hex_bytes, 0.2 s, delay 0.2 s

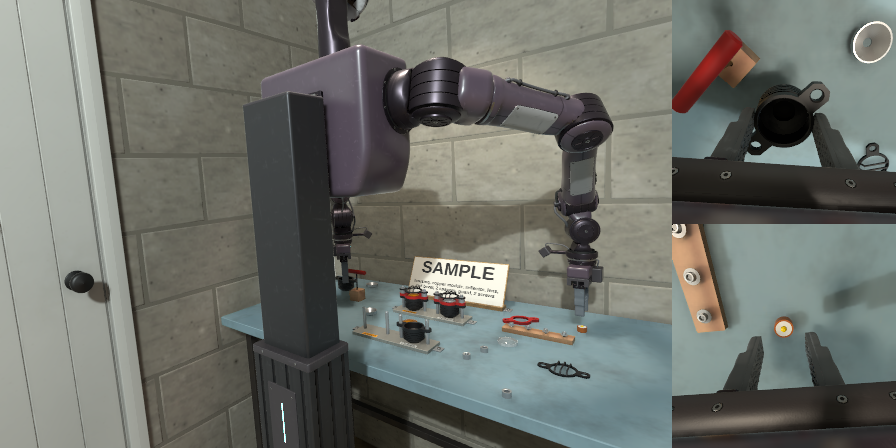R 614 376 975, 0 100 1, 66 -1 75, 40. L 10 335 1306, 0 100 0, -2 0 -100, 55. Base. Camera 439, -1 11 99, 100 7 0

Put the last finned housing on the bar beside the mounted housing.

800800800800800800A3C8A5A4579B8037FE7EB8CE800800800
